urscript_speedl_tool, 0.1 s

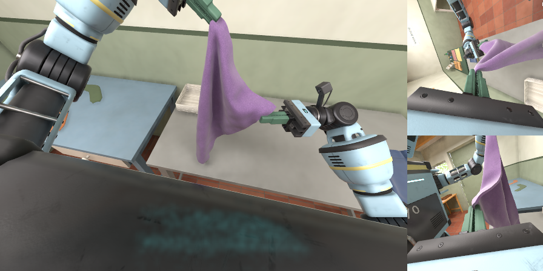R 172 274 278, -100 -2 -4, -4 7 100, 2. L 21 73 380, 76 58 -30, -38 77 51, 4. Base. Head 12 52. Camera 626, 0 79 62, 100 0 0

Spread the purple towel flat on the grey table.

speedl(in_tool([0.058, 0.073, -0.088, -0.35, -0.48, -0.18]), a=5) # right
rq_move(254) # right
speedl(in_tool([-0.008, 0.024, -0.009, -0.17, -0.31, 0.16]), a=5) # left
rq_move(255) # left
set_base([0.000, 0.000, 0.00])
set_head([0.00, 0.00])
